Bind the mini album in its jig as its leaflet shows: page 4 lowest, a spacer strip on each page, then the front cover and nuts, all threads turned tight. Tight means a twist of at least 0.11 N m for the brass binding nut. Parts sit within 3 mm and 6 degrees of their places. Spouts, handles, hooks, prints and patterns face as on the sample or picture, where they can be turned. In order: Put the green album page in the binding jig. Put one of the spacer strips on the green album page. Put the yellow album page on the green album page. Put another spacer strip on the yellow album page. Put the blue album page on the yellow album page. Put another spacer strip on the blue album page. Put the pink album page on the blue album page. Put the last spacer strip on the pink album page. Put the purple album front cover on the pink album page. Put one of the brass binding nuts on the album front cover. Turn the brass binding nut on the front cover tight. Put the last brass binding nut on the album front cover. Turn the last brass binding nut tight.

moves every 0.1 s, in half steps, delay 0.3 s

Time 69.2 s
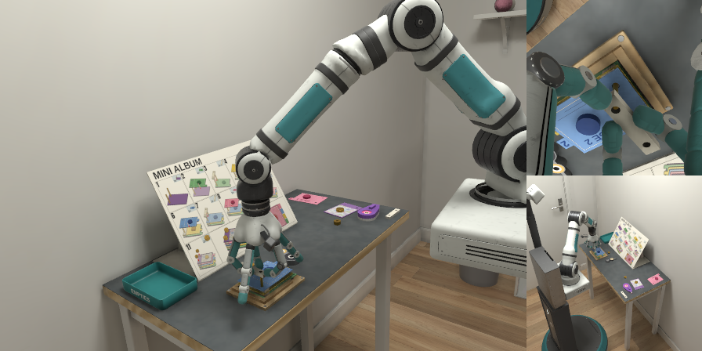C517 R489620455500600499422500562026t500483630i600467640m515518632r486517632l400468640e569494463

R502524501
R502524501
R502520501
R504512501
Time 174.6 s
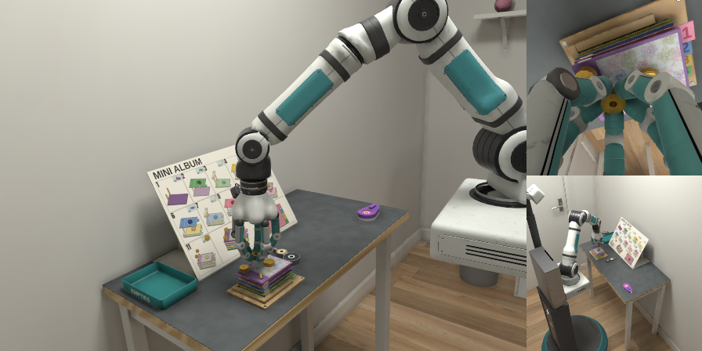C517 R487612462497600499595503470016t500484646i514496646m509513647r490513646l484495646e573491466

R506502483
hold
hold
hold
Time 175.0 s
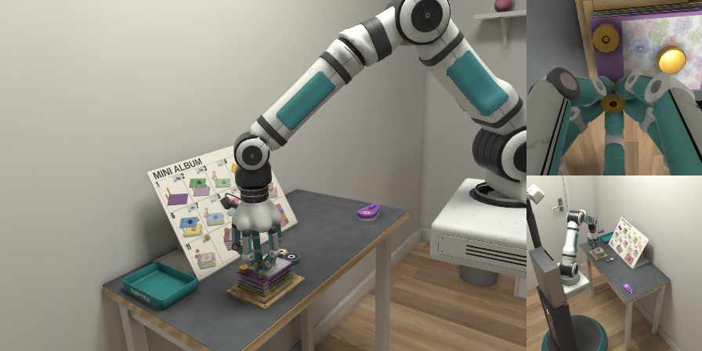C517 R489613455500600500599500487016t500484646i514496646m509513647r490513646l484495646e572491463

hold
R500502500
R499506497
R501508498
R502504501
R502500501t500510495i489503494m490489492l511505494
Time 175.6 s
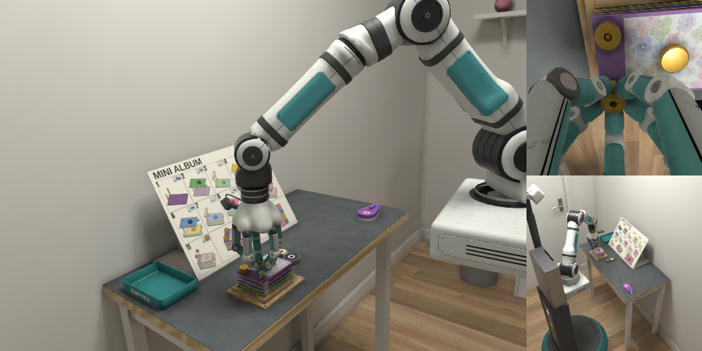C517 R488613455500600500599500486016t500484646i514496646m509513647r490513646l484495646e572492463

hold
hold
hold
R504498501
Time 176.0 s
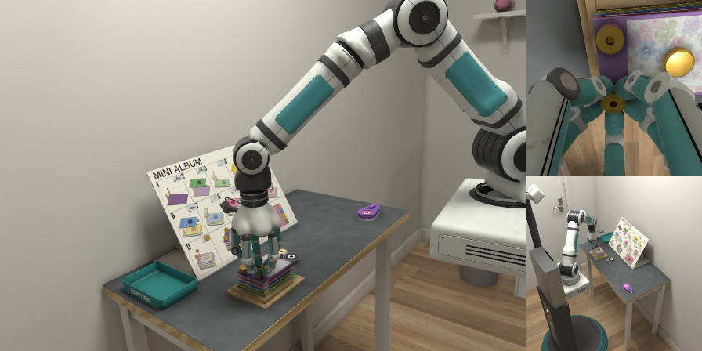C517 R488615454499600500599500486016t500484646i514496646m509513647r490514646l484495646e571492463

R504500501
R502504501
R502508501
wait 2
R504498501
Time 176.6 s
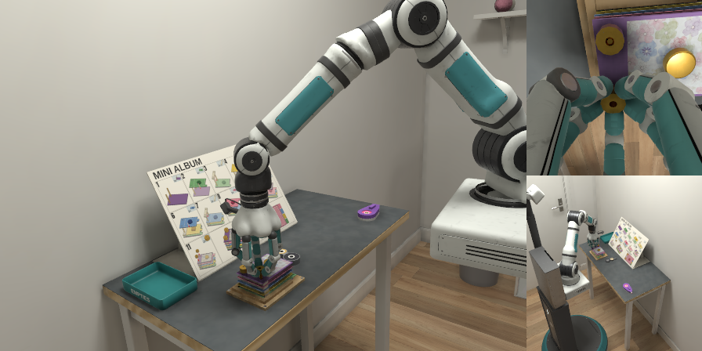C517 R488615454499600500599501486016t500484646i514496646m509513647r490514646l484495646e571493463

R504494501
hold
hold
R503496499
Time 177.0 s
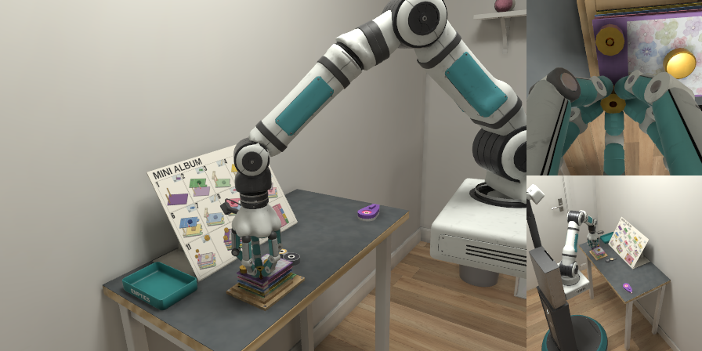C517 R488615455500600500599500486016t500484646i514496646m509513647r490514646l484495646e571493463

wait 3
Rt500510494m492488492
R504498501
R504504501
R502508501
hold
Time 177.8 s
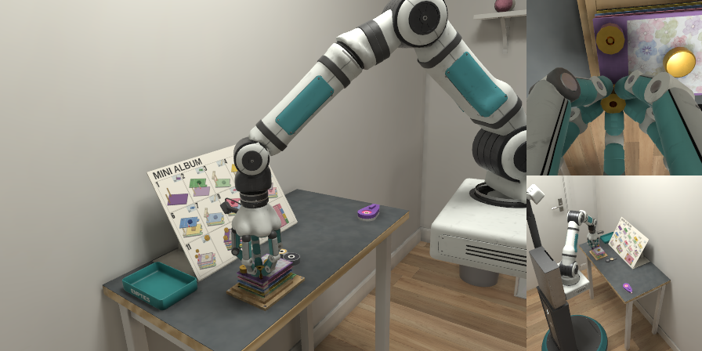C517 R488615454499600500599500486016t500484646i514496646m509513647r490514646l484495646e571492463

hold
R502498501
hold
Ri490504495m490489492
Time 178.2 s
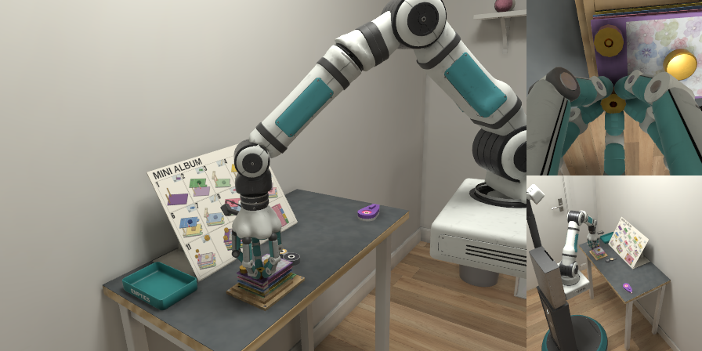C517 R488616455500600500599500486016t500484646i514496646m510513647r490514646l484495646e571493463

R502502501
R503506499
R503506499
R502504501
R502502501
hold
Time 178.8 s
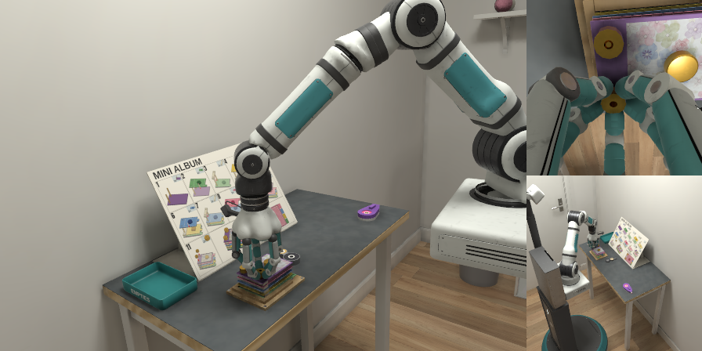C517 R488617454500600500599500486016t500484646i514496647m509513647r490514646l484495646e570493463

hold
R500500500500518500500
R503500499500542500500
R503500499500570500500
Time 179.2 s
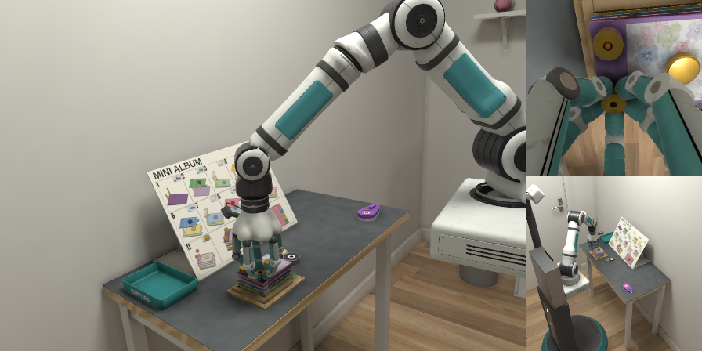C517 R488618455500600500599500486016t500484646i514496647m509513647r491514646l484495646e570494463

R503500499500594500500
R503500499500606500500
R503500499500608500500
R503500499500608500500
